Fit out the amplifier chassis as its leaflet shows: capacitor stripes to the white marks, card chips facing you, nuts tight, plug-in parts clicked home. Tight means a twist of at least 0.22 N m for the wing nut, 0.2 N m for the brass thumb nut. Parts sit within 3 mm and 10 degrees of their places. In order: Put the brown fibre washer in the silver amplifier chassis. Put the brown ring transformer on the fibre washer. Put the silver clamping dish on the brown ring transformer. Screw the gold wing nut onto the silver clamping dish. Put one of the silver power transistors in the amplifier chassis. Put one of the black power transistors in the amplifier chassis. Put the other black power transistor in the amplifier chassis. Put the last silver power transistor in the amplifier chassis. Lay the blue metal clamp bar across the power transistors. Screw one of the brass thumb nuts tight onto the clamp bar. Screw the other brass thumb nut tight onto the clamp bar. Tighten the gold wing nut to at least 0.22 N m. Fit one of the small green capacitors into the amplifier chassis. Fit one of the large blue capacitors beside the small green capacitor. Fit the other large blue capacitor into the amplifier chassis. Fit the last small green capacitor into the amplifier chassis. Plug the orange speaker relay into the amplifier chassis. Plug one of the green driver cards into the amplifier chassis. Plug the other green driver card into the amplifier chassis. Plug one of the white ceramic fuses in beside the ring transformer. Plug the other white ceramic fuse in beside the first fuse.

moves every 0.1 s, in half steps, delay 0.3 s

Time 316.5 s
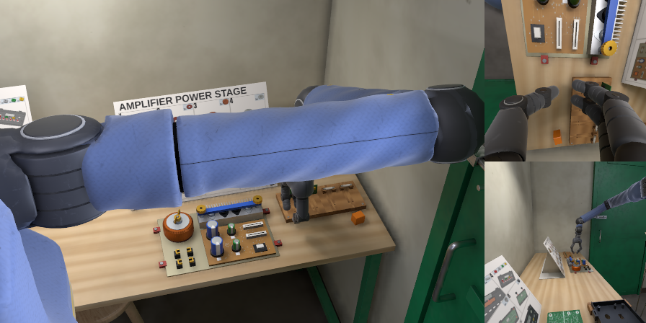C541 R537778525496599513475487596022t500477676i515521678m485521678e574635425

R606502515504484500500
R588502511504488500500
R557508508504492498500
R532514501502496499500e498512517
R512510500
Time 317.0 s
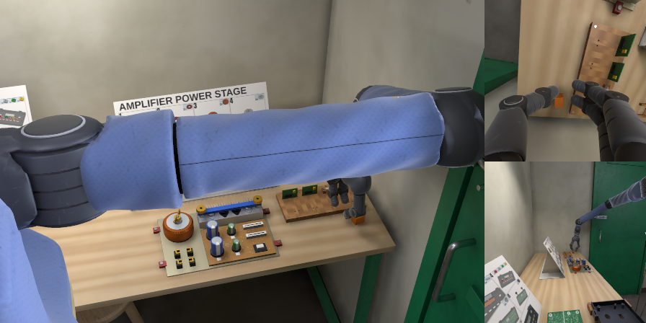C541 R568779529492599514461484591022t500477676i515521678m485521678e574633424

hold
hold
hold
hold
R500502500501498497500t500495500i500505500m500505500
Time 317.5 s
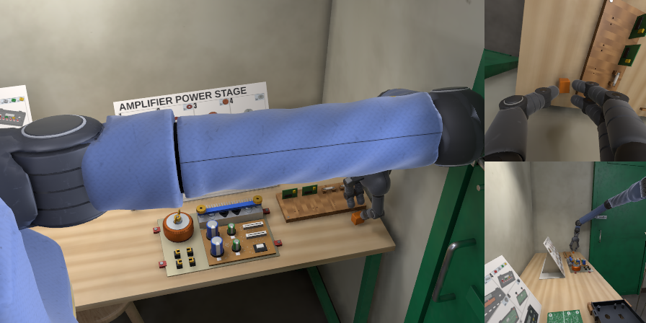C541 R575782530491599515458483589022t500477676i515521678m485521678e574635425

R500508500501496497500t500493500i500507500m500507500
R500516500
R499522498
R499524498
R498524496i500501500
